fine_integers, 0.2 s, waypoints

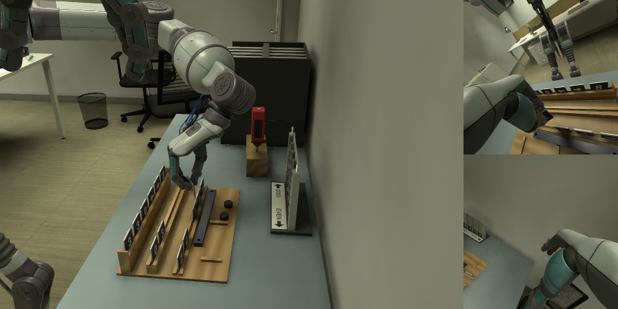R 605 -339 1340, 0 0 -100, 100 0 0, 119, tips 21 -14 152, 30 130 154, 6 130 155. L 632 75 928, 0 0 -100, 85 52 0, 0, tips 21 -48 153, 29 -69 154, 6 -68 155. Base. Camera 808 -720 1433, -7 88 -47, 100 8 0
60525,-33866,133958,22201,22208,-24,11900,2130,-1357,15191,2993,12958,15361,575,13026,15452,63205,7489,92775,15385,27339,-35,0,2137,-4844,15295,2938,-6903,15442,559,-6836,15472,0,0,0

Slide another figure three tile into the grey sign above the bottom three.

60516,-33867,133959,22204,22207,-39,11900,2125,-1353,15192,2996,12954,15362,572,13023,15453,64902,8576,93976,13034,28444,-79,0,2340,-6289,14860,2914,-6021,15134,595,-6340,15268,15,-3,0
